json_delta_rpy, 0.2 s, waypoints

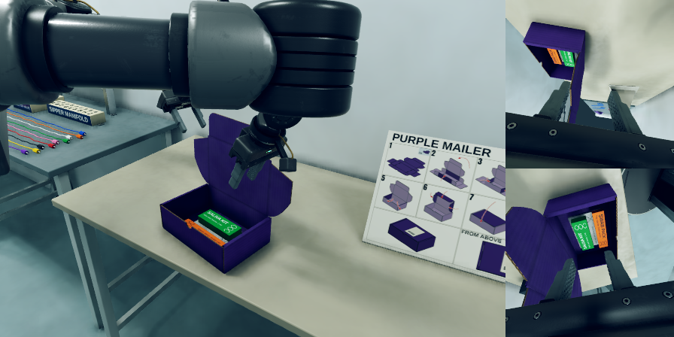R 525 -153 217, -10 42 -90, -97 -22 1, 44. L 570 203 220, 10 -72 -69, 99 13 1, 57. Base. Camera 177 -698 567, 50 74 -45, 83 -56 2

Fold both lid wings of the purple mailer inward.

{"right": {"position": {"x": 43.0, "y": -31.0, "z": 30.3}, "rotation": {"roll": 13.0, "pitch": 3.5, "yaw": 0.4}}, "left": {"position": {"x": 20.0, "y": -19.9, "z": -21.7}, "rotation": {"roll": -3.8, "pitch": 1.4, "yaw": 5.0}}, "base": {"forward": -0.2, "left": 0.0, "turn_left": 0.0}}
